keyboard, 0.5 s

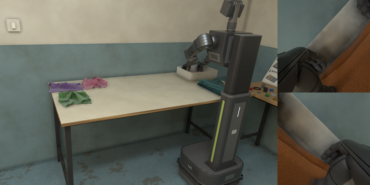R 680 617 2367, -4 100 8, -44 -9 89, 44, tips 13 11 105, 18 68 105, 3 68 105, -10 68 102, -23 69 92. L 528 617 2291, -4 100 8, 32 8 -95, 44, tips 13 -11 105, 18 -68 105, 4 -67 105, -11 -68 102, -24 -69 92. Base. Camera 658, 2 36 93, 100 -6 0

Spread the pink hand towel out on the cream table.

R> d1 r44 s4 i1 j1 L> d1 r46 s4 i1 e1 j1
